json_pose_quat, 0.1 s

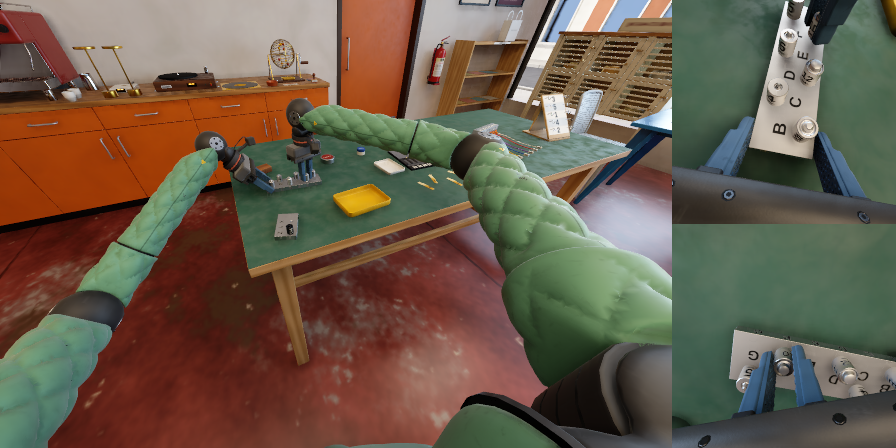R 890 -155 886, 0 0 -100, -44 90 0, 18. L 904 -21 868, 1 -67 -74, -100 -1 0, 60. Camera 147 -27 1297, 72 -24 -65, -31 -95 0
{"right": {"position": [0.890, -0.155, 0.886], "rotation": [0.000, -0.225, 0.974, 0.001], "gripper": 0.018}, "left": {"position": [0.904, -0.021, 0.868], "rotation": [0.252, 0.664, -0.656, 0.254], "gripper": 0.060}}

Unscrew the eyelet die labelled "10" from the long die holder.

{"right": {"position": [0.889, -0.155, 0.886], "rotation": [0.000, -0.204, 0.979, 0.001], "gripper": 0.033}, "left": {"rotation": [0.252, 0.665, -0.656, 0.255], "gripper": 0.050}}
